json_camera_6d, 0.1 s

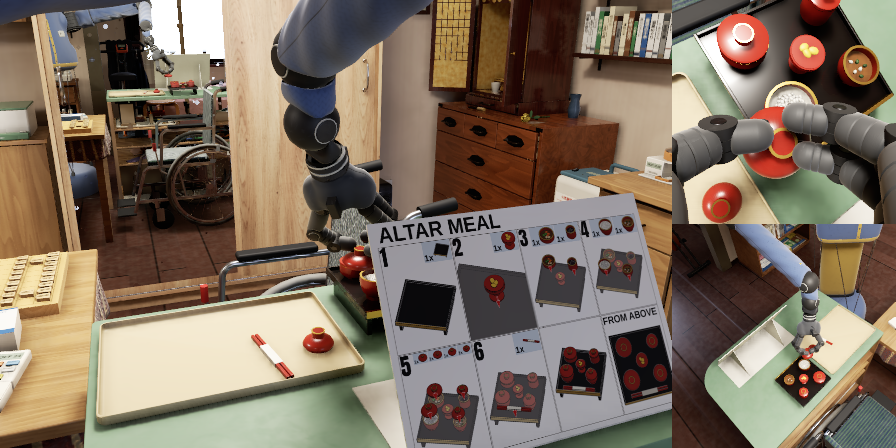R 43 38 978, 29 67 68, 94 -9 -32, 9, tips 0 -19 159, 15 8 159, -15 17 161. Base. Camera 502, 0 -95 -33
{"arm": {"position": [0.043, 0.038, 0.978], "rotation": [0.153, -0.736, 0.660, 0.945, -0.087, -0.315], "gripper": 0.009, "thumb": [0.000, -0.019, 0.159], "index": [0.015, 0.008, 0.159], "middle": [-0.015, 0.017, 0.161]}, "base": [0.000, 0.000, 0.000]}

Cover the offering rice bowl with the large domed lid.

{"arm": {"position": [0.053, 0.043, 0.979], "rotation": [0.161, -0.735, 0.659, 0.943, -0.083, -0.323], "gripper": 0.000, "thumb": [0.000, -0.016, 0.158], "index": [0.015, 0.008, 0.159], "middle": [-0.015, 0.013, 0.158]}, "base": [0.000, 0.000, -0.001]}
